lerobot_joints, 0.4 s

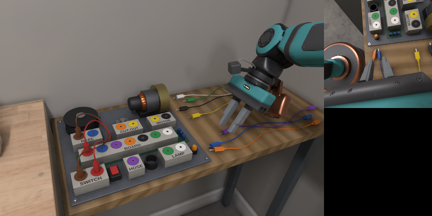R joints -3 -7 120 29 78 64, 518 127 62, -16 47 -87, 94 33 0, 24. Camera 52 408 461, 80 -18 -57, -18 -98 5
{"j1.pos": -2.7, "j2.pos": -7.3, "j3.pos": 120.2, "j4.pos": 29.0, "j5.pos": 77.9, "j6.pos": 64.5, "grip.pos": 22}

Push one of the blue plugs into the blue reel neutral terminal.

{"j1.pos": -1.7, "j2.pos": -7.6, "j3.pos": 122.0, "j4.pos": 30.5, "j5.pos": 75.1, "j6.pos": 66.9, "grip.pos": 22}
